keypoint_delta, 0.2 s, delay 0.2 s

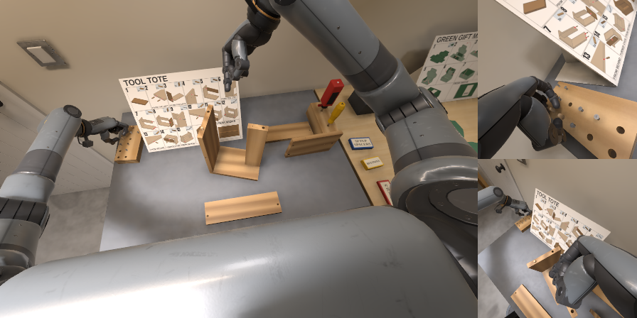R -20 306 357, -18 77 -61, -45 48 75, 0, tips 23 43 81, 23 47 124, 6 44 75, -13 40 67. L -510 650 446, 2 100 4, -45 4 -89, 7, tips 17 -30 108, 25 -63 109, 6 -44 75, -13 -40 66. Base. Head -9 62. Camera 698, 0 89 46, 100 0 0

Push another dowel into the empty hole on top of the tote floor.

R500500500t501500499i500501500m500500500r500500500 L499518500502499504498499496t500500500i500500500m500500500r500500500 B500500500
